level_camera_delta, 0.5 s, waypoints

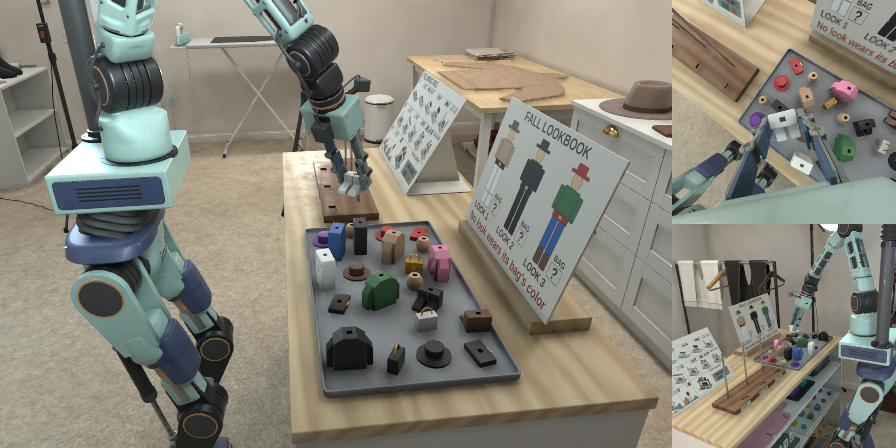R 28 381 970, 25 91 34, 82 -1 -57, 43. Base. Camera 586, -1 45 89, 100 2 0

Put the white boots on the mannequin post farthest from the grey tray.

R494424682501532501492 B500500500
